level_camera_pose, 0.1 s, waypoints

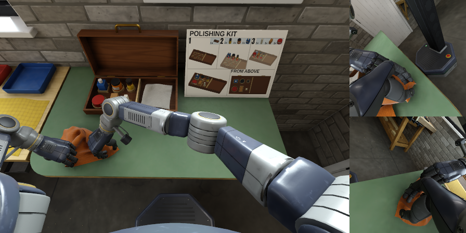R -271 661 233, 0 100 0, -81 0 -59, 24, tips 15 20 125, 24 61 125, 7 57 125, -10 41 66, -22 39 60. L -416 661 192, 1 100 0, -97 1 24, 11, tips 15 -31 125, 24 -59 126, 6 -56 126, -10 -40 66, -22 -39 60. Base. Head 0 59. Camera 677, 0 86 52, 100 0 0
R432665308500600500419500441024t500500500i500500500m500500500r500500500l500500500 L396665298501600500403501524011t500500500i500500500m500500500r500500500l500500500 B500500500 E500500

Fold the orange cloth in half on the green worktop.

R432666308500600500419500441016t500502500i500493500m500493500 L397666297501600500403500523000t500492500i500504500m500508500 E498496
